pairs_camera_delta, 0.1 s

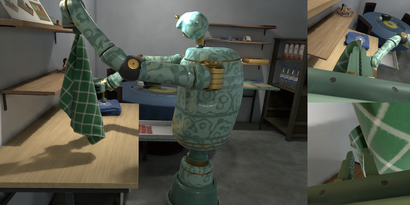R -374 -61 1169, -65 24 -72, 76 20 -61, 20. L -325 -319 1027, -20 4 98, 98 -1 20, 2. Base. Camera 1397, 5 -96 -26

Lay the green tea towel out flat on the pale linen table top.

R: position x=-6 y=+1 z=-5 grip=-3 | L: position x=+0 y=+0 z=+0 grip=-2 | base forward=+0 left=+0 turn_left=+0.0
